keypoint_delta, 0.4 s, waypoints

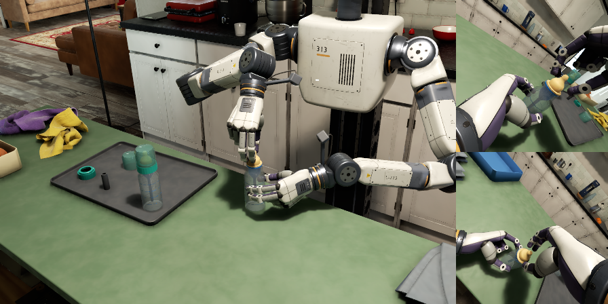R 34 526 977, 0 100 -1, -34 -1 -94, 33, tips 15 22 125, 24 71 125, 6 70 126, -10 43 56, -22 41 51. L 43 617 971, -85 26 46, 47 0 88, 47, tips 15 -16 124, 23 -78 125, 6 -78 125, -10 -43 56, -22 -41 51. Base. Camera 686, -2 47 88, 100 5 0

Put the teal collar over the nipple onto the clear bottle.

R395498562512499527487499475t500485499i500515500m500516499r500498508l501497507 L500500500493500487507500513t502467491i499516497m500517495r500500500l500500500 B500500500
